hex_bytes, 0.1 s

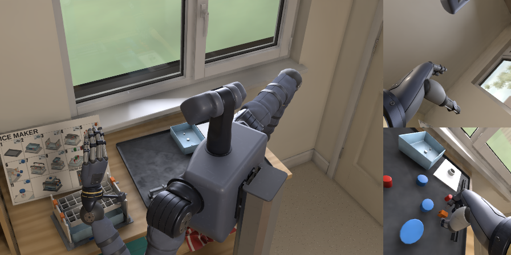R 283 1495 1616, -1 100 0, -40 -1 92, 16, tips 15 25 124, 15 68 125, 6 43 74, -10 40 66, -21 39 60. L -271 943 1068, -36 -47 81, -49 83 26, 96, tips 15 12 123, 21 -106 124, 4 -106 125, -13 -107 122, -28 -104 102. Base. Camera 1532, 2 64 77, 100 -3 0

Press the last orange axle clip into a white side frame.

8027FB823800800800D51800800800800800800800800800800800800800800800800800800800800800000800800800800800800800800800800800800800800800800800800
